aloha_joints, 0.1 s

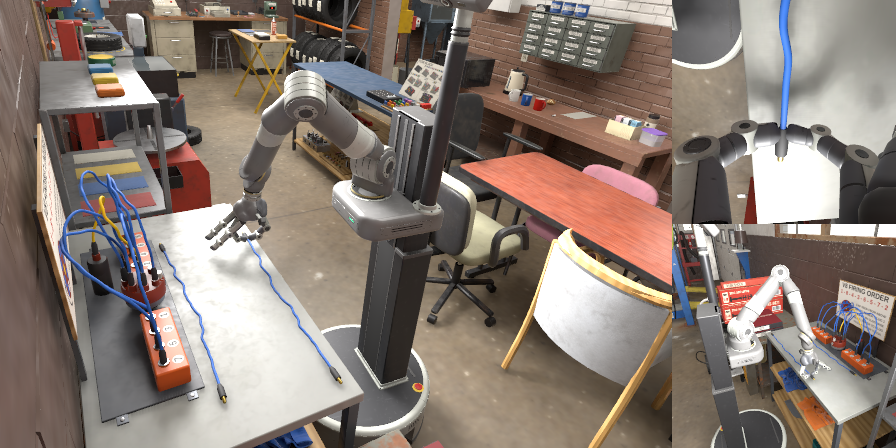R joints -27 47 -55 134 -88 -40 93, 431 -169 26, 10 -8 -99, 99 10 9, 5, tips 0 -16 157, 30 126 155, 0 12 160, -30 125 156. Torso joints 845. Base. Camera 764 1181 904, -39 -77 -50, -91 41 7
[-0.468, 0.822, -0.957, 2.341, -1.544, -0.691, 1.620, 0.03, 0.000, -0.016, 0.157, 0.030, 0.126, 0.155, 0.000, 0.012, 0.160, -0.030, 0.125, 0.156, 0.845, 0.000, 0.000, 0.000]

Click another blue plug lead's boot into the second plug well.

[-0.402, 0.716, -0.984, 2.311, -1.594, -0.829, 1.756, 0.00, 0.000, -0.002, 0.149, 0.030, 0.126, 0.155, 0.000, -0.013, 0.144, -0.030, 0.126, 0.156, 0.845, 0.000, 0.000, 0.000]
